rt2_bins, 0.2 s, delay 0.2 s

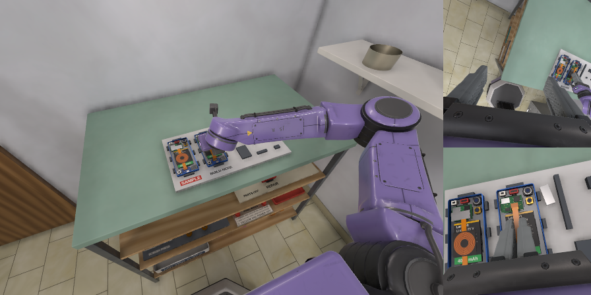R 561 -159 48, 62 0 -78, 0 -100 0, 9. L 506 339 384, 28 -18 -94, 17 -96 23, 94. Base. Head -22 48. Camera 123 -30 529, 62 -25 -74, -37 -93 0

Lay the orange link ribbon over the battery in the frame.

0 128 128 125 128 128 128 239 128 128 128 128 128 128 0 128 128 128 128 128
